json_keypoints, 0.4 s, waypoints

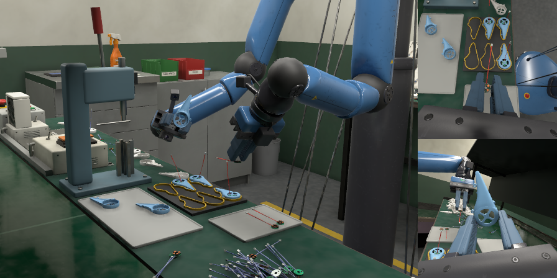R 475 9 175, 1 97 24, 90 -11 42, 39. L 393 224 148, 21 -57 -79, -97 -20 -12, 15. Base. Camera 740 1178 426, -28 -93 -24, -96 28 1
{"right": {"points": [474.5, -107.5, 146.5, 448.9, 12.3, 162.3, 501.9, 5.9, 187.2]}, "left": {"points": [367.0, 292.9, 242.9, 375.6, 220.6, 145.9, 409.9, 227.7, 150.1]}, "base": [0.0, 0.0, 0.000]}

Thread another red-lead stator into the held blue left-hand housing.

{"right": {"points": [474.6, -107.7, 146.4, 466.5, 10.1, 170.4, 484.5, 7.9, 178.8]}, "left": {"points": [416.8, 238.3, 308.3, 434.2, 175.2, 206.8, 459.3, 175.5, 214.4]}, "base": [0.2, 0.1, 0.000]}
